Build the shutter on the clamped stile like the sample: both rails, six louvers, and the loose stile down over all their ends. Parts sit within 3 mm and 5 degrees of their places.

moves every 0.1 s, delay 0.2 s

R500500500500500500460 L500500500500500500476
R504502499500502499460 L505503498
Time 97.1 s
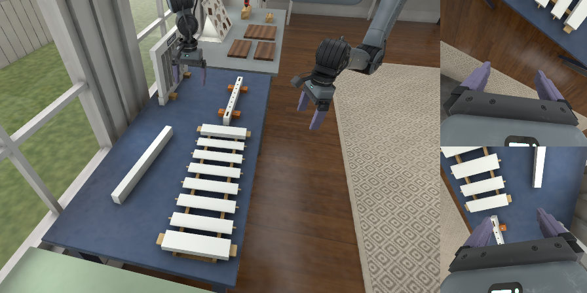C544 R471632476499600492402500518094e453533546 L572632419492600497486502599094e636609480

R510504498499505498460 L512508496498501501500
R518508495499508496500 L524514492497502501500
R526512494498512494468 L535520489496503501500
R531513491497515492500 L542523488495504501500
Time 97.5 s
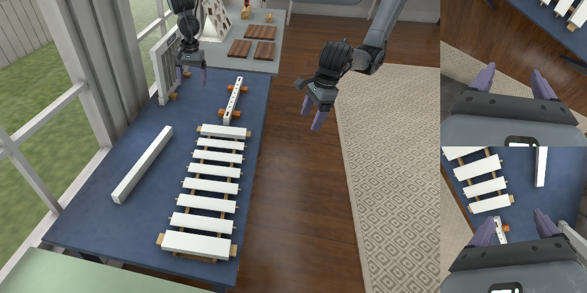C544 R475634475501600491403503525067e453537546 L578635417491599495487504599070e640610483

R533512492498516492500 L545523489494504501500
R533511491499516492500 L546522490494503500500
R535510490499516492500 L547521491494503499500
R535509491499515491500 L548518493493504497500
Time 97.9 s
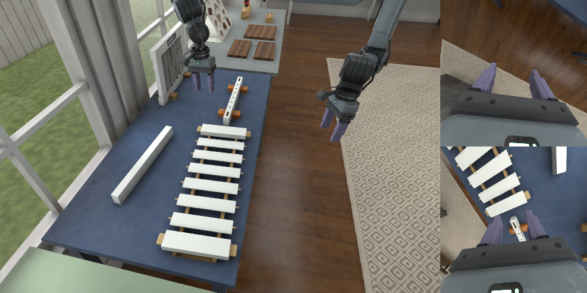C544 R491639471512598486415517550050e455549545 L599646412489598486493513599070e650614492

R535508492499515491500 L549515495493504496500
R535506491500515491500 L551514497493505496500
R537504489500515491500 L551513498493505495500
R537503490500515491500 L551510499493505494500
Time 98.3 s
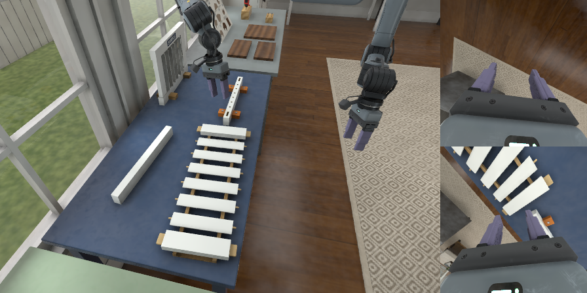C544 R505642467520596482429527565050e458561544 L619652410492597478500522597070e659615503

R537502490501515491500 L552507500493505493500
R537500490501515490500 L553505502493506492500
R537499490501514490500 L553503502493506492500
R537498491502514490500 L553500503493507491500
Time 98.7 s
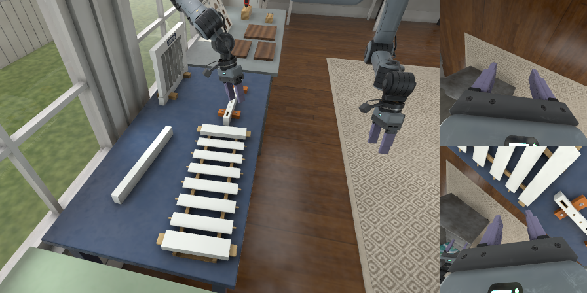C544 R521643463529593477451535580050e463572541 L642656410500595468511532594070e667615514

R537495490502514489500 L552496505494507490500e522493522
R538494490502514489500 L553493506494508489500e524492522
R539493490503514489500 L553492506493509488500e520491523
R538491491503513489500 L549489506494509488500e518490522
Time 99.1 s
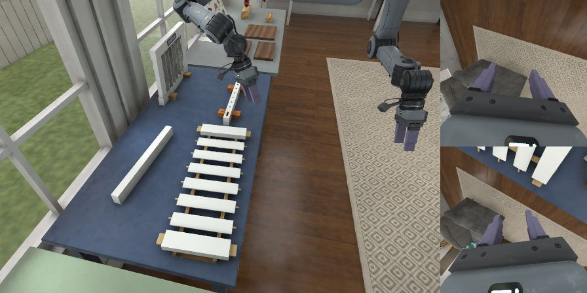C544 R538641458538588473475538589050e469582538 L665655412509590458527538588070e675612524

R536490491503513489500 L546485506495510487500
R537488491504513489500 L544483506495510487500
R537487491504513489500 L543482507495510487500
R537485492504512488500 L539480507495511487500
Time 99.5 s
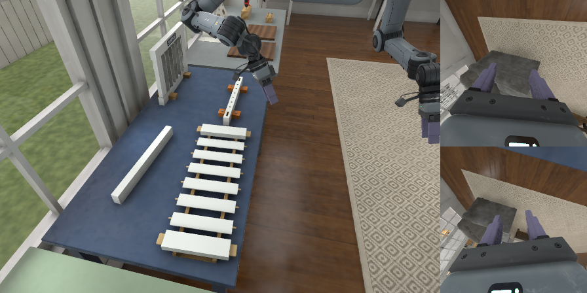C544 R554637454547583469500535594050e477590533 L686648414519583448547538580070e683607533

R536484493505512488500 L534478506496511487500
R536482493505512488500 L530478506497511487500e526482514
R534482493505511488500 L527477505497511487500
R529484495504509490500e520514494 L523480504498509489500
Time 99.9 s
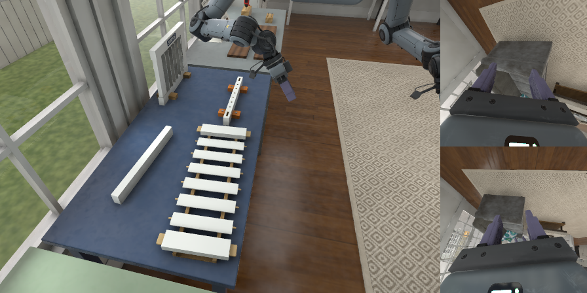C544 R570630451555576465523526594050e485598528 L701639417525576440567532568070e692600540

R521488497503507493500 L516486503499507492500
R512493498502504495500 L509492502499504495500
hold
L500500500
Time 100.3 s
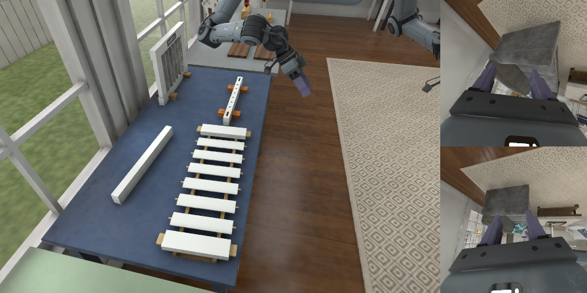C544 R580625449560571463536518592050e492602526 L709633419528571435577524559070e699595544

hold
hold
B500500498
R500500500 B500500493
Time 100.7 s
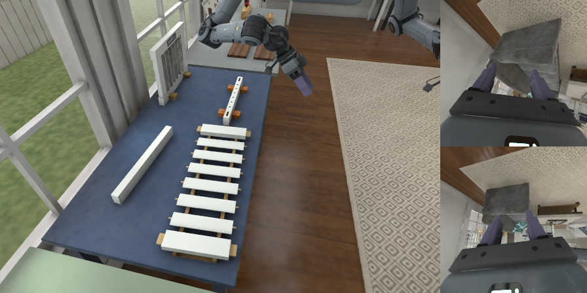C544 R580625449560571463536518592050e492602526 L709632419528570435577524559070e699595544

B501501486
B501502479
B502502472
B502502466
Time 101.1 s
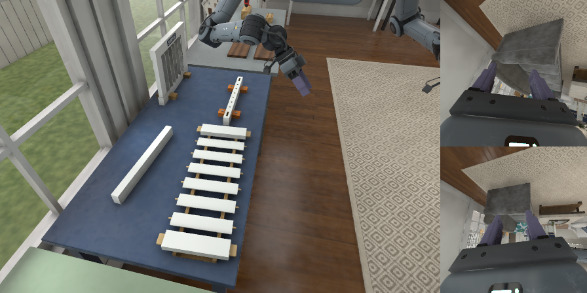C544 R577625450558571460540518590050e492602530 L705633414526570434579524556070e699595540

B502502459
B503503453
B503503448
B503504443
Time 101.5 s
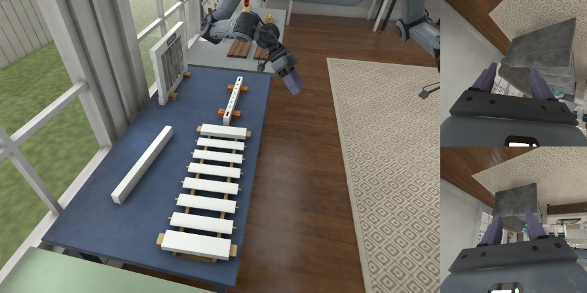C544 R568625452553571454550518585050e494602542 L690633401517570431586524546070e701595527

B504504437
B504504433
B504504429
B505504426
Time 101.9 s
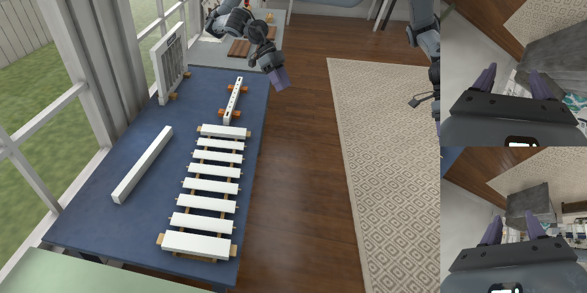C544 R556625457543571444565518574050e499602560 L666632384504570429593524529070e699595506

B505505422
B505505420
B505505419
B505505418
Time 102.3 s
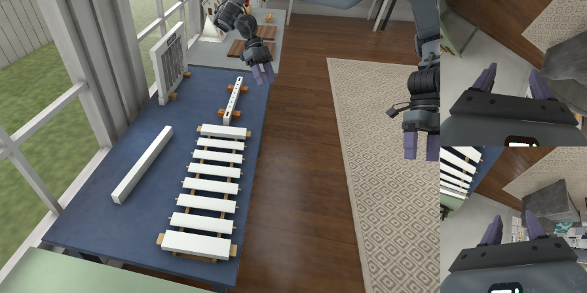C544 R539625468527571435582518554050e510602580 L626632369485570431597524503070e692595480

B505505417
B505505417
B505505417
B505505418
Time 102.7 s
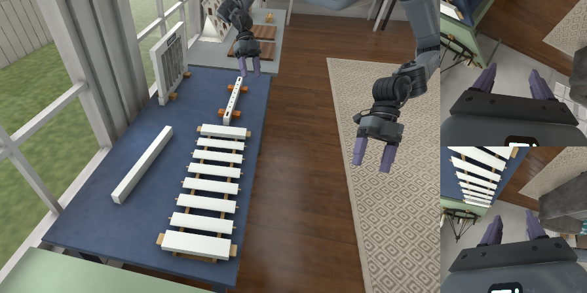C544 R528625481512571430592518534050e527602598 L591633365470570436595524482070e678595456

B505505420
B504504422
B504504425
B504504429
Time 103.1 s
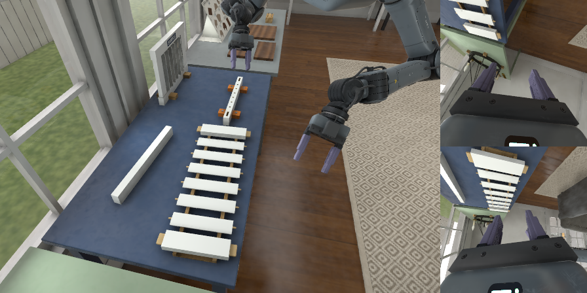C544 R520625497495571430598518510050e547602611 L552632369455570445588524459070e659595436

B504504433
B504504437
B504504441
B503504447
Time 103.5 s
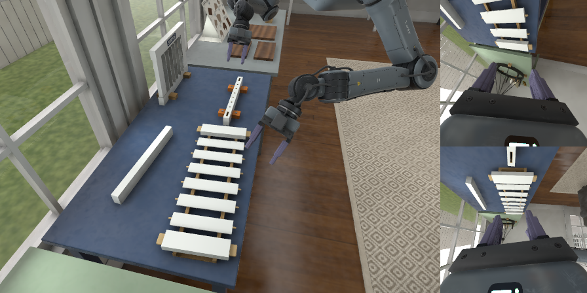C544 R516625512480571432598518490050e567602618 L521633380445570455578524442070e639595424

B503503452
B503502458
B502502465
B501502471
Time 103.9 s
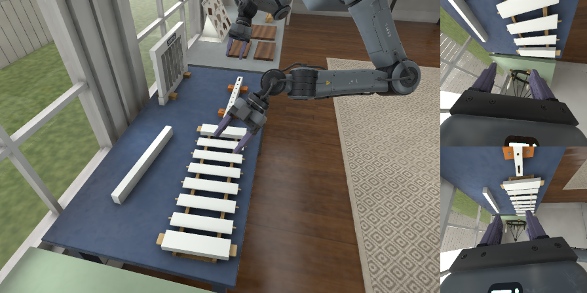C544 R515625525469571436595518474050e581602621 L498633394438570465567524430070e624595418

B501501478
B501501485
B501501492
hold
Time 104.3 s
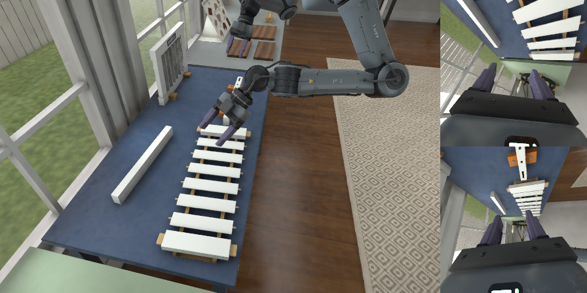C544 R515625529466571438593518469050e588602621 L491633399436570469563524426070e616595415

hold
hold
hold
hold
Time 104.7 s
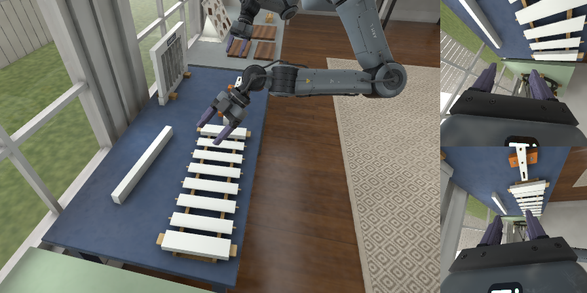C544 R515625529465571438593518468050e588602621 L491633399436570469562524426070e616595415

hold
R499500497499500499500
R497499491496500497500e492500498
R494498484494501495500e487499498
R492497478492501494500e481499496
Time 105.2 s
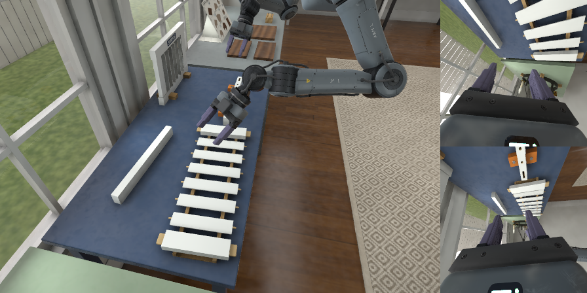C544 R515624527467570437593515468050e587602620 L491633399436570469562524426070e616595415

R491495472489500492500e476498495
R489495468488501489500e471496494
R487494465488501487500e467493492
R487493463488500486500e464491491
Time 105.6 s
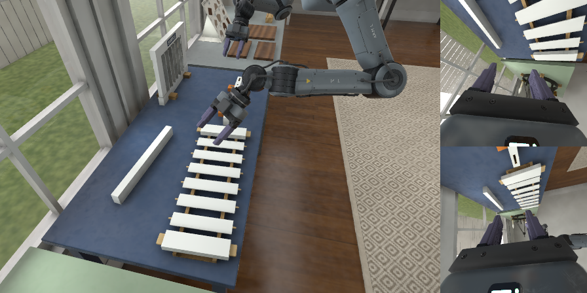C544 R511623515474563427594498465050e576601618 L491632399436570469563524426070e616595415

R487493462488500485500e461488491
R486494463489500484500e459484491
R484495466490500484500e457480490
R482497470492500484500e457476489
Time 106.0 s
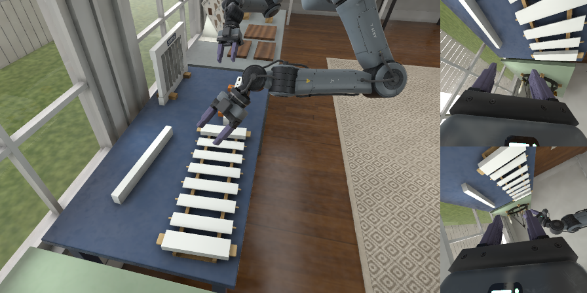C544 R505620499488554417590471468050e559596614 L491633399436570469563524426070e616595415

R481498475495500484500e458473488
R478499479497500485500e460470487
R476501485498501486500e464468488
R474501492500502488500e467466489
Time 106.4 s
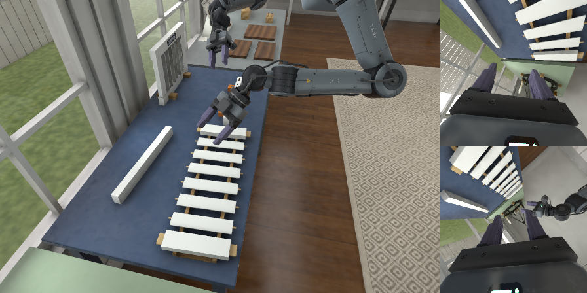C544 R495619486501547412579445471050e541584608 L490632399436570469563524426070e616595415

R472500498501502490500e471465490
R471498501502502491500e475466489
R471497505503502493500e478468489
R472496507503502495500e483471491
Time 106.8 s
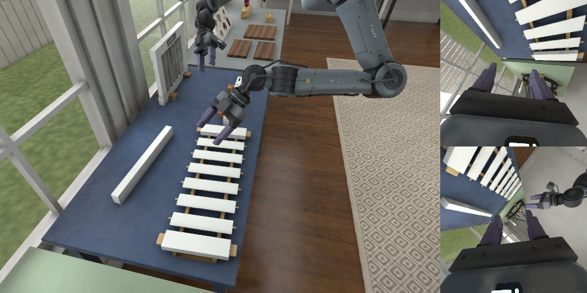C544 R482619486506549413568434468050e528569603 L490632399436570469562524426070e616595415

R475496508502502496500e486475492
R479495508502502497500e490479494
R484496507502501498500e493484495
R489497505502501499500e494489496
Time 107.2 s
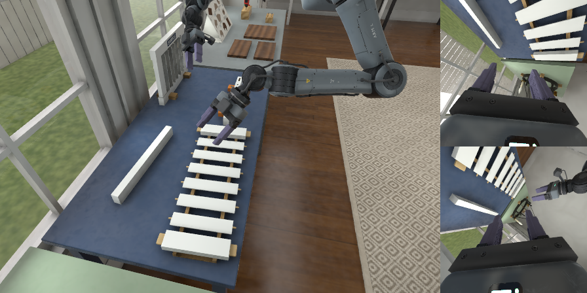C544 R473617489506551414564432464050e521558600 L490632399436570469562524426070e616595415

R494498503
hold
R500500500
hold
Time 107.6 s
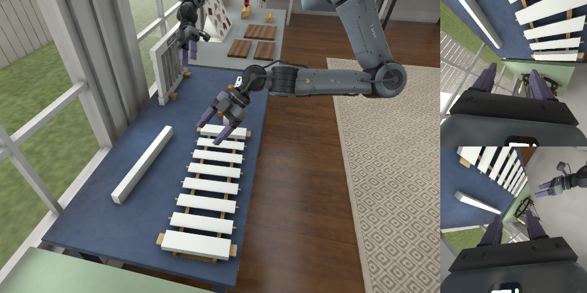C544 R470616490506552415563432463050e520555599 L491632399436570469562524426070e616595415

hold
B500500499
B501500493
B501500489
B501500492
hold
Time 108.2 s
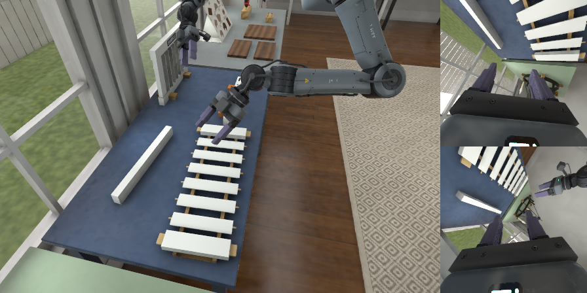C544 R469616492505552415562432462050e521555600 L488632401436570470561524425070e614595415

hold
hold
hold
hold
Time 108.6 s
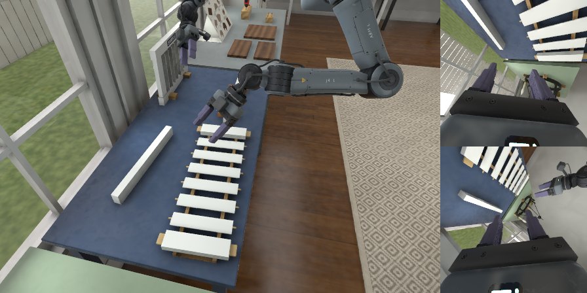C544 R469616493504552415562432461050e522555601 L488633402436570470561524424070e613595415

R500504500e500504500 L500504500e500504500
R500512500e500512500 L500512500e500512500
R500519500e500519500 L500519500e500519500
R500522500e500522500 L500522500e500521500
R500520500e500521500 L500520500e500521500
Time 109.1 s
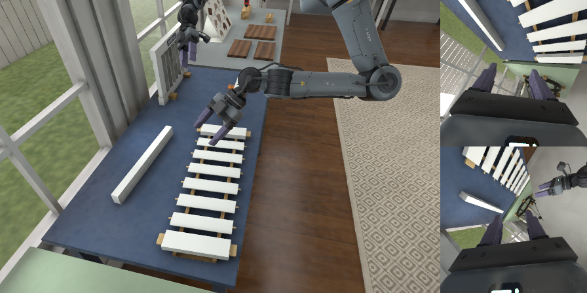C544 R469622493504552415562432461050e522560601 L488639402436570470561524424070e613599415

R500515500e500516501 L500515500e500517500
Le500509500
hold
hold
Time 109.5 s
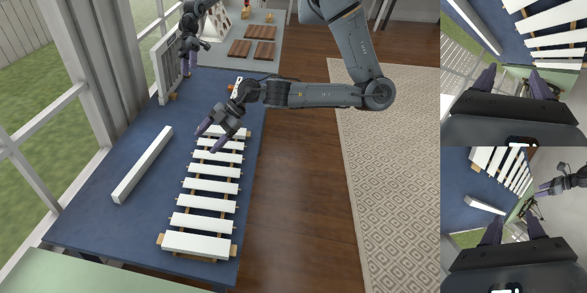C544 R469627493504552415562432461050e522567601 L488644402435570470561524424070e613606415

L500501500
hold
L500501499
L501504491499503499500
L503509481498507498500
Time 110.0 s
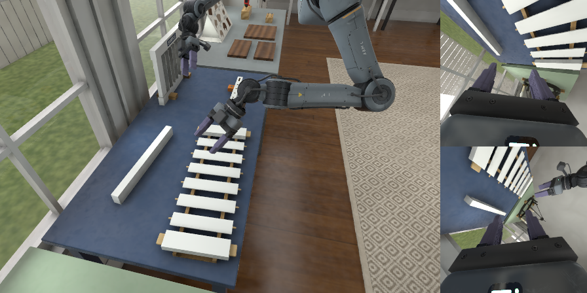C544 R469627493504552415562432461050e522566601 L488644402435570470561524424070e613606415

L504514468497512497500
L506519459497516496500
L506521454497517495500
L507521453496517495500e491477469
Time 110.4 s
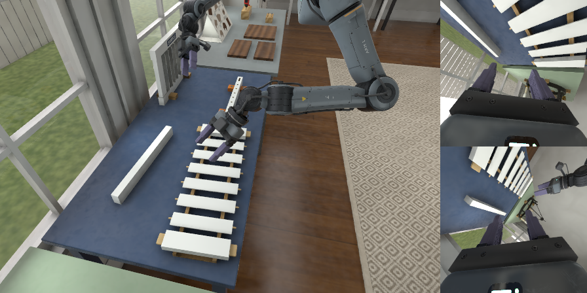C544 R469628493504552415562432461050e522566601 L489649391434572477551519416070e613601408

L506521454496518495500
R500501500 L507522453496518495500
L507522453496517495500
R500500500 L507522454496517495500
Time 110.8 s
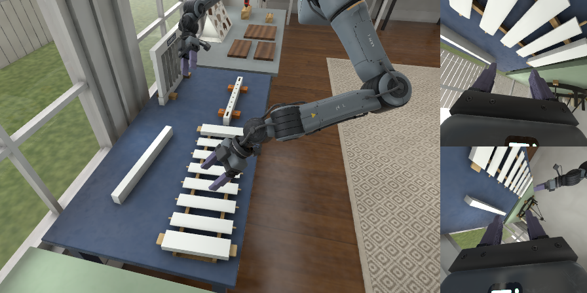C544 R469628493504552415562432461050e522566601 L492660368436576492524510403070e608592395

L507522454496518495500
L507521454496517495500
L506518459496515495500
L506515467497512496500
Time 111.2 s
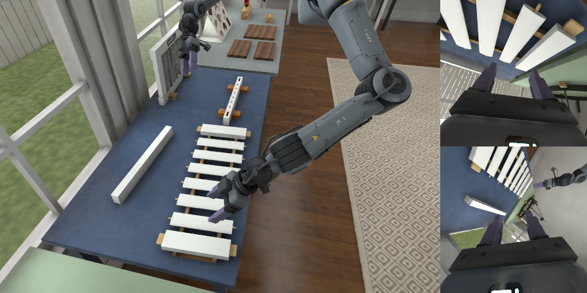C544 R469628493504552415562432461050e522566601 L495668351440580503501504400070e593584384

L505510478498507497500
L503506487498504498500
L502504493499502499500
L501502496
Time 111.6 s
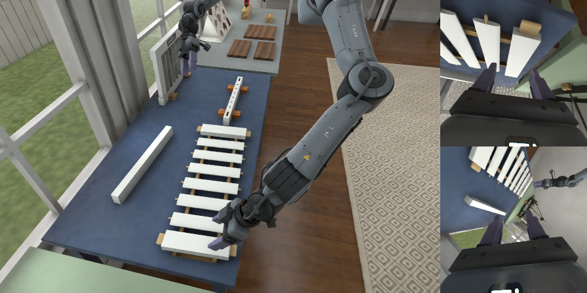C544 R469628493504552415562432461050e522566601 L497673338445583509485500401070e581580379

hold
hold
hold
L496507501
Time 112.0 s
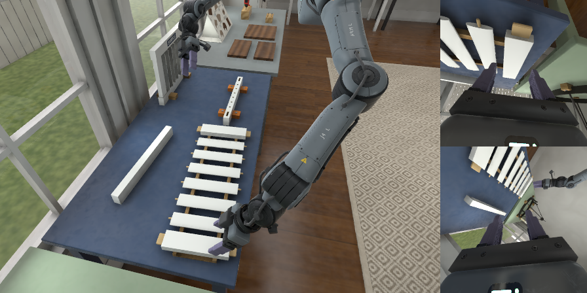C544 R469628493504552415562432461050e522566601 L497674336445583509484500401070e579579379

L491515501
L485523502
L482528502
L484525502e463509508
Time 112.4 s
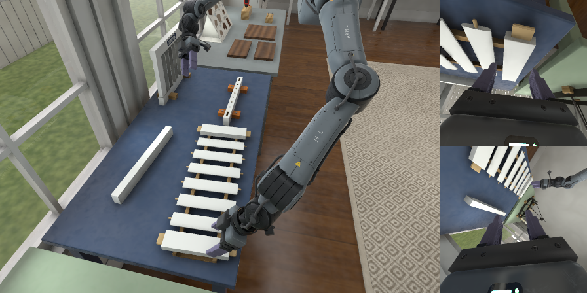C544 R469628493504552415562432461050e522566601 L493680337445583509484500401070e572583381

L488517501e472505506
L494508499
L499503500
hold
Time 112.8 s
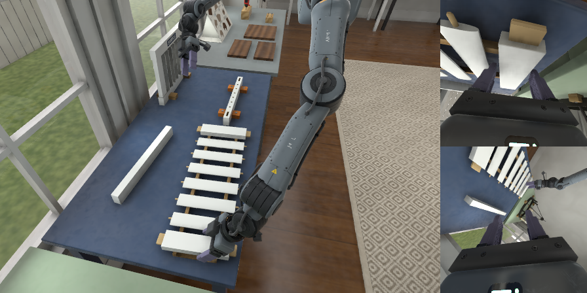C544 R469628493504552415562432461050e522566601 L488688338445583509484500401070e560586384

hold
L500500500500501500460
L500500500500501500460
L500500500500500500460
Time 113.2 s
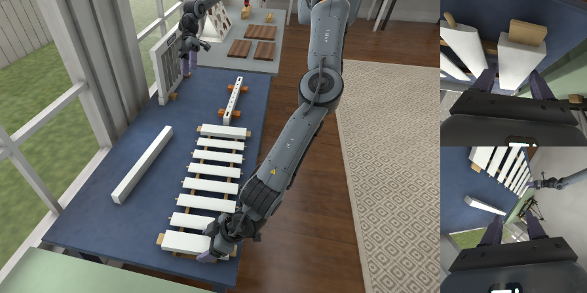C544 R469628493504552415562432461050e522566601 L488688338445583509484500401070e560586384

hold
L500500500500500500460
L500500500500500500460
L500498500500500500490
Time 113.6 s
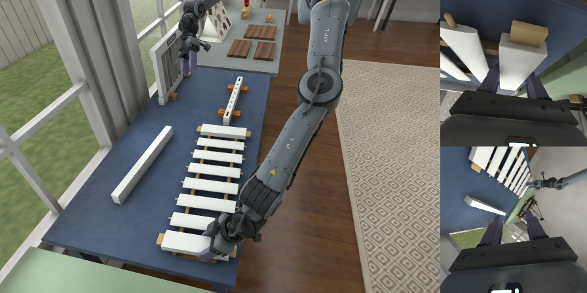C544 R469628493504552415562432461050e522566601 L488688338445583509483500401053e560586384

L503490500500500500490
L506480500500500500490
L507472504500501501500e536489490
R500501499 L507466509501502502500e540490493
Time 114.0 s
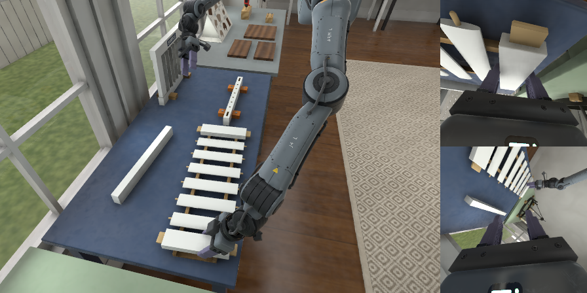C544 R469628493504552415562432461050e522566601 L489684338446583509484500401053e566583382

L505466518501504504500
R500500499 L500473534501506508500
L495481548502508510500
R500500500 L493488555502509511500
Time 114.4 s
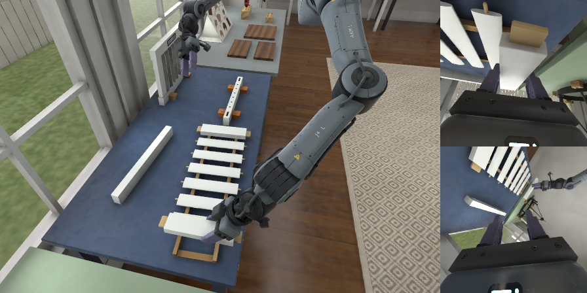C544 R469628492504552415562432461050e522567600 L491670349440579514477499403053e584581380

L491491557502510512500
R500501499 L491492556502510512500
L492492556502510511500
L492492556503510511500
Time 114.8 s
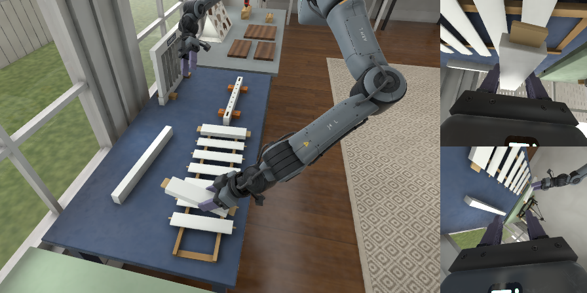C544 R469628492504552415562432461050e521567600 L488666374431567525463497407053e596586386

R500500499 L492492556503510511500
L493492556502510511500
L493492556502509511500
L493492556502509511500
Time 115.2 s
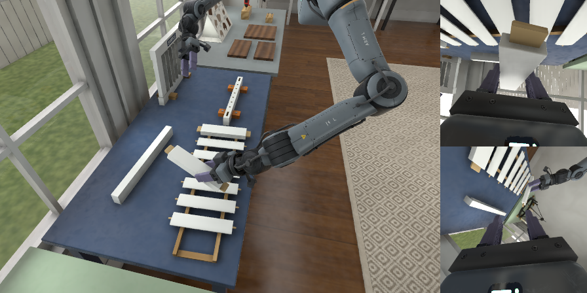C544 R469628492504552415562432461050e521567600 L485663395426556536452493413053e602592392

L493492556502510511500
R500500499 L494492556502510510500
L494492556502509511500e497508507
L494492556502509511500e494508505
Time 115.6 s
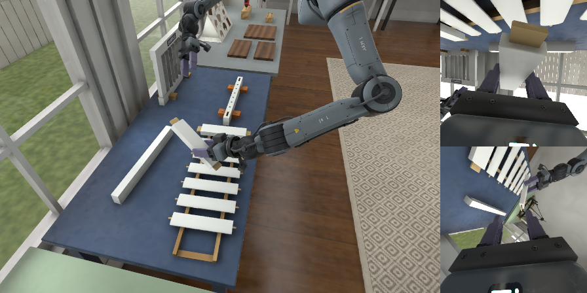C544 R469628492504552415562432461050e521567600 L482659420424543549441487420053e603598398

L494492555502510511500
L494491555502510511500
R499500500 L495492553502509510500
L496494546501508508500
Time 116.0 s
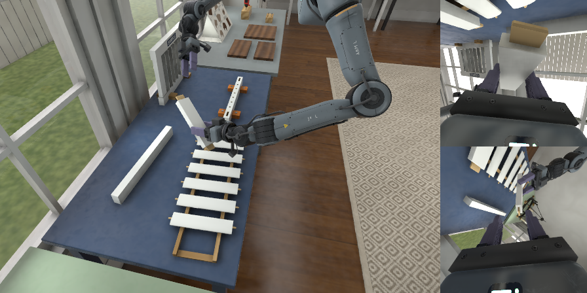C544 R469628492504552415562432461050e521567600 L479656445426529561433478429053e600602401

L497495534501506506500
R500500499 L498496521501504504500
L499498511501502503500
L500499506
